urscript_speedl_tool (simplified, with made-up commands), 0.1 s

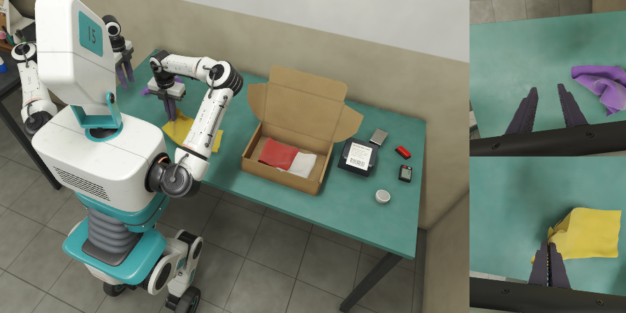R -244 910 945, 0 100 0, 94 0 -34, 3. L -454 890 1135, 0 100 0, 34 0 94, 39. Base. Camera 1018, 0 77 63, 100 -1 0

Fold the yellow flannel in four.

right: speedl(in_tool([-0.002, -0.091, 0.080, 0.00, 0.00, 0.00]), a=5)
right: rq_move(255)
left: speedl(in_tool([0.000, 0.000, 0.000, 0.00, 0.00, 0.00]), a=5)
left: rq_move(178)
set_base([0.000, 0.000, 0.00])
